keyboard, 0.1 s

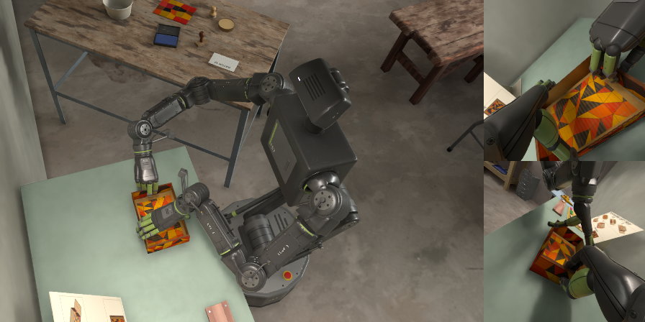R -118 1340 712, 6 97 -23, 27 -24 -93, 0, tips 12 42 121, 18 56 124, 2 58 123, -10 43 56, -22 42 51. L -65 1339 584, 4 100 1, 95 -4 30, 96, tips 15 36 106, 21 -130 106, 4 -130 108, -13 -131 105, -31 -125 84. Base. Camera 1371, 13 83 54, 99 -15 0

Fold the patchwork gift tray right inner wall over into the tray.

R> thumb -2 -7 5 index 1 3 2 middle 0 3 2
